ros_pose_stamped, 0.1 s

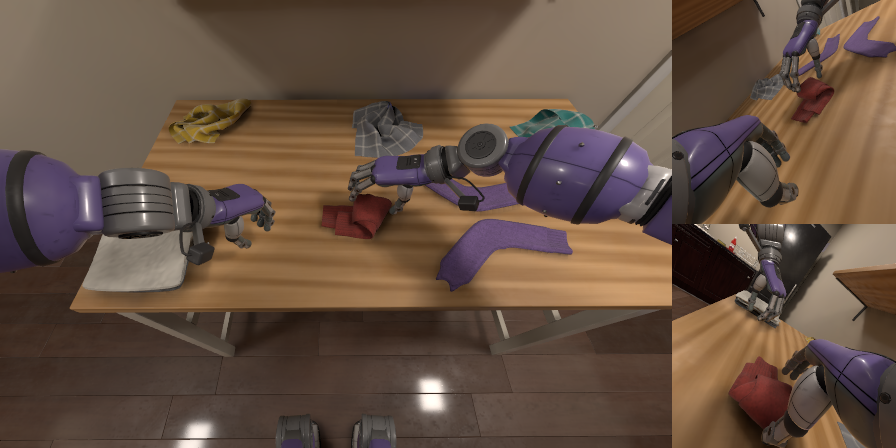R 504 -80 848, 7 27 -96, 24 93 27, 76, tips 15 1 125, 21 92 126, 4 92 125, -13 92 122. L 420 150 862, 1 -1 -100, -82 57 -1, 32, tips 15 -23 124, 21 -70 125, 4 -70 125, -13 -70 121. Base. Head 0 57. Camera 154 0 1307, 54 0 -84, 0 -100 0
right_pose: {position: {x: 0.5039, y: -0.0804, z: 0.8479}, orientation: {x: 0.122, y: 0.983, z: 0.137, w: 0.017}}
right_gripper: {position: 0.0760}
right_thumb: {thumb_x: 0.0147, thumb_y: 0.0013, thumb_z: 0.1246}
right_index: {index_x: 0.0213, index_y: 0.0922, index_z: 0.1258}
right_middle: {middle_x: 0.0036, middle_y: 0.0924, middle_z: 0.1254}
right_ring: {ring_x: -0.0128, ring_y: 0.0922, ring_z: 0.1215}
left_pose: {position: {x: 0.4196, y: 0.1501, z: 0.8623}, orientation: {x: -0.461, y: 0.887, z: -0.003, w: 0.001}}
left_gripper: {position: 0.0317}
left_thumb: {thumb_x: 0.0149, thumb_y: -0.0235, thumb_z: 0.1241}
left_index: {index_x: 0.0210, index_y: -0.0703, index_z: 0.1251}
left_middle: {middle_x: 0.0039, middle_y: -0.0700, middle_z: 0.1251}
left_ring: {ring_x: -0.0127, ring_y: -0.0703, ring_z: 0.1213}
base: {forward: 0.0000, left: 0.0000, turn_left: 0.000}
head: {pan: -0.001, tilt: 0.999}

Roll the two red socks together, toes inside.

right_pose: {position: {x: 0.5037, y: -0.0799, z: 0.8406}, orientation: {x: 0.124, y: 0.983, z: 0.132, w: 0.018}}
right_gripper: {position: 0.0762}
right_thumb: {thumb_x: 0.0148, thumb_y: 0.0017, thumb_z: 0.1246}
right_index: {index_x: 0.0212, index_y: 0.0924, index_z: 0.1258}
right_middle: {middle_x: 0.0037, middle_y: 0.0926, middle_z: 0.1254}
right_ring: {ring_x: -0.0127, ring_y: 0.0924, ring_z: 0.1215}
left_index: {index_x: 0.0207, index_y: -0.0700, index_z: 0.1249}
left_middle: {middle_x: 0.0038, middle_y: -0.0701, middle_z: 0.1251}
base: {forward: 0.0000, left: -0.0001, turn_left: 0.000}
